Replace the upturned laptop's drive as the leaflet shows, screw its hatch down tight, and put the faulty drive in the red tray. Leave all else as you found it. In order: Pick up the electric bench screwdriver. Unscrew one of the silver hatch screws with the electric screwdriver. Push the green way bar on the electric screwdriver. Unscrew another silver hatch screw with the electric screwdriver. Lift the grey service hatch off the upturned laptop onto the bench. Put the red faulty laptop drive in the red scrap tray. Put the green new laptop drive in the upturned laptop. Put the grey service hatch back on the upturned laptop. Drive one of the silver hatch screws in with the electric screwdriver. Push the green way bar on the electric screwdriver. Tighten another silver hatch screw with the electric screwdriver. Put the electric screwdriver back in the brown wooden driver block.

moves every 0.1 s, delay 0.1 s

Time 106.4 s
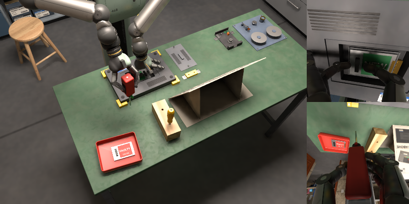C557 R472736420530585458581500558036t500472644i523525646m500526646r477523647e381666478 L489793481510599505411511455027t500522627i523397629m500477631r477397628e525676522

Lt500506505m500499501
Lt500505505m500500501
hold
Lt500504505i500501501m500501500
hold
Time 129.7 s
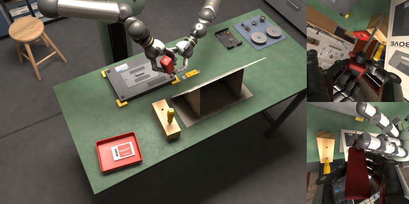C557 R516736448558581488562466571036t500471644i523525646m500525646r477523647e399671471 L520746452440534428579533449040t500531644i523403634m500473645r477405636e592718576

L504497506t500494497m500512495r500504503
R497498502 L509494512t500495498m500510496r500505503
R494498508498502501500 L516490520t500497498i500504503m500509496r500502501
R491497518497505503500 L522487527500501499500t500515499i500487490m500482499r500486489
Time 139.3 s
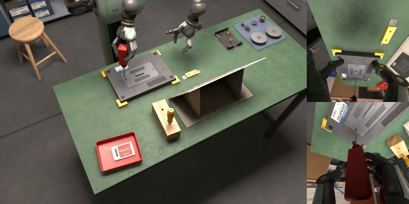C557 R465745471483587454594499465037t500472644i523523646m500527647r477521646e411644501 L537766507469594484546500411066t500542641i523397629m500459643r477397629e591699585

R498506499504500496500
R498506500
R498506501
R498505501
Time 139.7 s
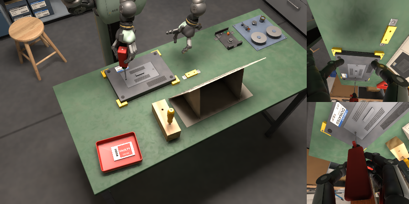C557 R464748470486589457593497464037t500472644i523523646m500527647r477521646e409646498 L537766507470594484546500411066t500542641i523397629m500459643r477397629e591699585

R499503501
R499503501
R498503501t500522493i500486495
R498504501
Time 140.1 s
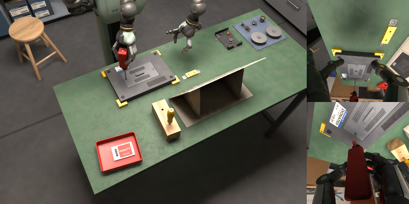C557 R464750470486589457593497464037t500472644i523523646m500527647r477521646e410646497 L537766507470594484546500411066t500542641i523397629m500459643r477397629e591699585

R499504501
R499506501
R498508500
hold
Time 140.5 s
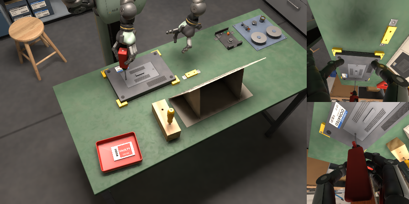C557 R465751471486589457593497464037t500472644i523523646m500527646r477521646e410647497 L537766508470594484546500411066t500542641i523397629m500459643r477397629e591698585

Ri500490497r500491497
R498508499
hold
R498508500
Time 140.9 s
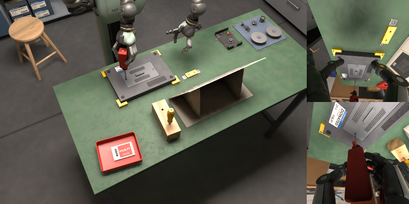C557 R465751470486589457593497464037t500473644i523523646m500527646r477520645e410647496 L537766508470594484546500411066t500542641i523397629m500459643r477397629e591699585

hold
hold
hold
R497508500
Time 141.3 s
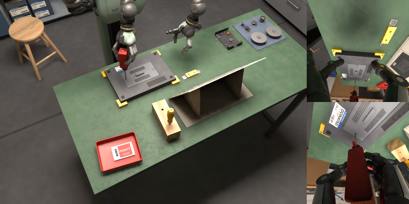C557 R465751470486589457593497464037t500473644i523523646m500527646r477520645e411647496 L537766508470594484546500411066t500542641i523397629m500459643r477397629e591699585

hold
R498508500
hold
hold
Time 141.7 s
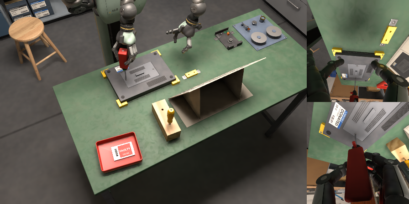C557 R465751470486589457593497464037t500473644i523523646m500527646r477520645e411647496 L537766508470594484546500411066t500542641i523397629m500459643r477397629e591699585

hold
hold
hold
hold
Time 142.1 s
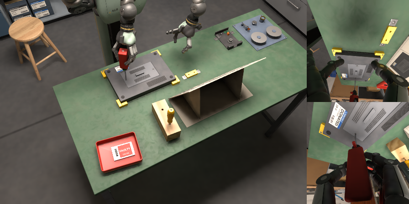C557 R465751470486589457593497464037t500473644i523523646m500527646r477520645e411647496 L537766508470594484546500411066t500542641i523397629m500459643r477397629e591699585

hold
hold
hold
hold
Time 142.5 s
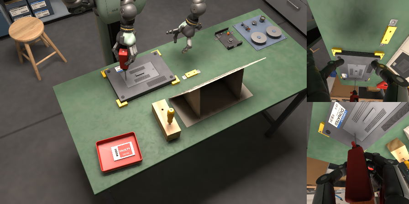C557 R465751470487589457594497466038t500473644i523523645m500528646r477520645e411647496 L537766507470594484546500411066t500542641i523397629m500459643r477397629e591699585

R497504501
R497502501501501500500
R497501501501497500500e497499501
R497500501500493500500e493499501
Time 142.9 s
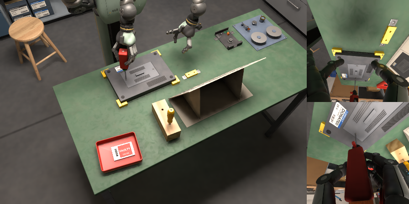C557 R465751470488589457595498469038t500473644i523523646m500528646r477520645e409647497 L537766507469594484546500411066t500542641i523397629m500459643r477397629e591699585

R497500501500491499500
R498499501500490499500
R498498500500493500500
R499496500500496500500
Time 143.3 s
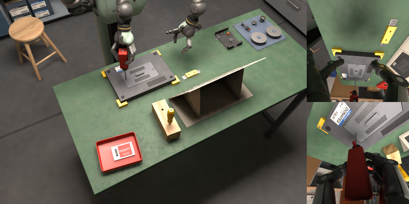C557 R464751470494590456598497481038t500473644i523524646m500528646r477519645e405647496 L537765507470594484546500411066t500542641i523397629m500459643r477397629e591699585

R500489501
R500482500499498500500
R505474494499492500500i500488496r500493498
R512470486500484500500e482503494
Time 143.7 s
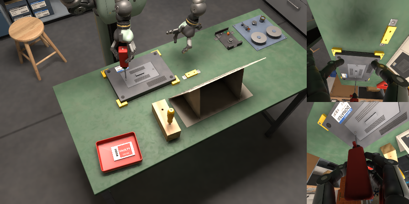C557 R465746470496589455599498486037t500473644i523524646m500528646r477519645e402646498 L537766507469594484546500411066t500542641i523397629m500459643r477397629e591699585

R521475475500473500500
R529484464500462500500e479520473
R533488459500457501500e481526468
R534489459500457500500e487525473
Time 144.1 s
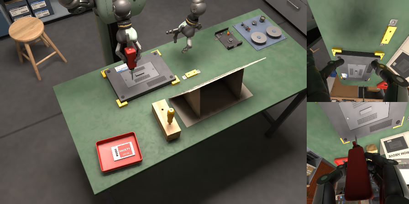C557 R478736455519590460592498538037t500473644i523524646m500528647r477520645e392653488 L537766507470594484546500411066t500542641i523397629m500459643r477397629e591698585

R534488460500457500500e495520479
R534487461500457500500e505516482
R535487460500456499500e518514484
R536488459500457499500e533512486
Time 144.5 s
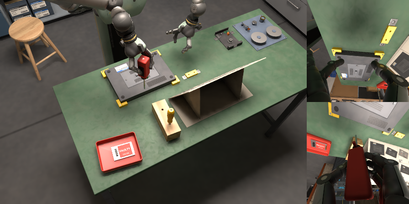C557 R493732437539590480551497586037t500473644i523524646m500528647r477520645e394660481 L536766507470594484546500411066t500542641i523397629m500459643r477397629e591699585

R532489462499461499500e544511489
R530489465499463500500e554512492
R526496470499468500500e558519492
R522508475499474499500e554528490
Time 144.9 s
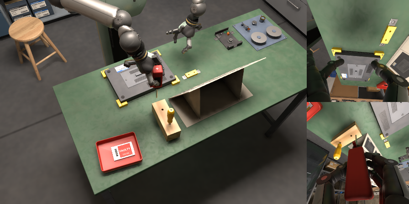C557 R505729423543590502504496600037t500473644i523524646m500528647r477520645e409663477 L537766507470594484546500411066t500542641i523397629m500459643r477397629e591699585

R514517484499483499500e537527491
R505517493499492499500e516517493
R499511499e503508495
R496503501e500504498
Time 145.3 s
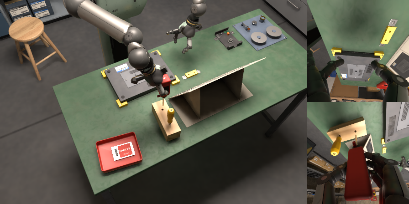C557 R511736417543590511482497598037t500473644i523524646m500528647r477520645e424672474 L537766507469594484546500411066t500542641i523397629m500459643r477397629e591698585

Re503503499
hold
hold
R499499501
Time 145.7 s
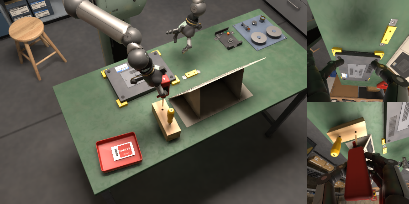C557 R511737417543590510482497598037t500473644i523524646m500528647r477520645e424673473 L537766507470594484546500411066t500542641i523397629m500459643r477397629e591698586

hold
hold
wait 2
R498505501
R499512502500501501500
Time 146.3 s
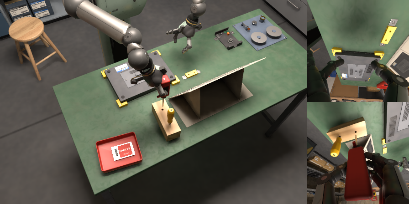C557 R511737417543590510483497598037t500473644i523524646m500528647r477520645e424673473 L537766507470594484546500411066t500542641i523397629m500459643r477397629e591699586

R499514502
R499511502
R498509501
R498507501
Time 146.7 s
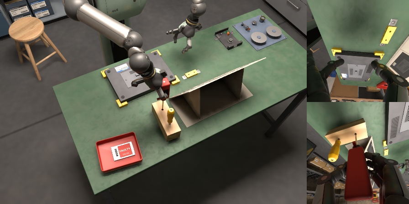C557 R511743417542590510483497599037t500473644i523524646m500528647r477520645e423675472 L537766507469594484546500411066t500542641i523397629m500459643r477397629e591699585

R498504501
hold
hold
hold
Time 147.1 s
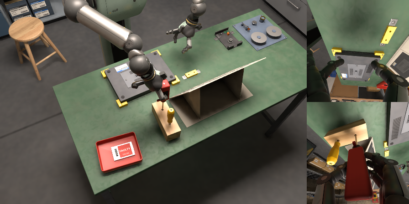C557 R511745418542590510483497599037t500473644i523524646m500528647r477520645e423676471 L537766507470594484546500411066t500542641i523397629m500459643r477397629e591699585

hold
R498506501
R498514501
R498522501
R499524501
